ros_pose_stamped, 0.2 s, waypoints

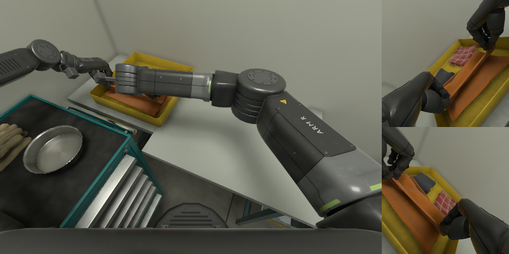R 527 153 83, 14 -2 -99, 98 -13 14, 0, tips 12 40 124, 18 48 125, 3 48 126, -13 47 122, -28 49 109. L 592 335 81, 11 -9 -99, -76 63 -14, 0, tips 17 -37 125, 18 -51 126, 4 -46 125, -12 -47 122, -27 -49 109. Base. Head 0 55. Camera 73 4 532, 56 0 -83, 0 -100 0
right_pose: {position: {x: 0.5273, y: 0.1526, z: 0.0826}, orientation: {x: 0.752, y: 0.656, z: 0.046, w: 0.052}}
right_gripper: {position: 0.0000}
right_thumb: {thumb_x: 0.0123, thumb_y: 0.0401, thumb_z: 0.1244}
right_index: {index_x: 0.0182, index_y: 0.0482, index_z: 0.1246}
right_middle: {middle_x: 0.0030, middle_y: 0.0484, middle_z: 0.1257}
right_ring: {ring_x: -0.0126, ring_y: 0.0468, ring_z: 0.1218}
right_little: {little_x: -0.0276, little_y: 0.0491, little_z: 0.1090}
left_pose: {position: {x: 0.5919, y: 0.3351, z: 0.0809}, orientation: {x: -0.422, y: 0.904, z: -0.065, w: 0.028}}
left_gripper: {position: 0.0000}
left_thumb: {thumb_x: 0.0165, thumb_y: -0.0369, thumb_z: 0.1252}
left_index: {index_x: 0.0178, index_y: -0.0513, index_z: 0.1255}
left_middle: {middle_x: 0.0041, middle_y: -0.0458, middle_z: 0.1250}
left_ring: {ring_x: -0.0124, ring_y: -0.0471, ring_z: 0.1219}
left_little: {little_x: -0.0272, little_y: -0.0489, little_z: 0.1095}
base: {forward: 0.0000, left: 0.0000, turn_left: 0.000}
head: {pan: 0.001, tilt: 0.960}

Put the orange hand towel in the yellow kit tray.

right_pose: {position: {x: 0.5279, y: 0.1524, z: 0.0848}, orientation: {x: 0.751, y: 0.656, z: 0.046, w: 0.052}}
right_thumb: {thumb_x: 0.0175, thumb_y: 0.0624, thumb_z: 0.1146}
right_index: {index_x: 0.0197, index_y: 0.0360, index_z: 0.1196}
right_middle: {middle_x: 0.0045, middle_y: 0.0411, middle_z: 0.1221}
right_ring: {ring_x: -0.0126, ring_y: 0.0475, ring_z: 0.1218}
right_little: {little_x: -0.0271, little_y: 0.0492, little_z: 0.1087}
left_pose: {position: {x: 0.5934, y: 0.3349, z: 0.0831}, orientation: {x: -0.423, y: 0.904, z: -0.065, w: 0.028}}
left_thumb: {thumb_x: 0.0176, thumb_y: -0.0624, thumb_z: 0.1148}
left_index: {index_x: 0.0198, index_y: -0.0357, index_z: 0.1189}
left_middle: {middle_x: 0.0048, middle_y: -0.0407, middle_z: 0.1222}
left_ring: {ring_x: -0.0124, ring_y: -0.0478, ring_z: 0.1219}
left_little: {little_x: -0.0271, little_y: -0.0494, little_z: 0.1094}
base: {forward: -0.0001, left: 0.0000, turn_left: 0.000}
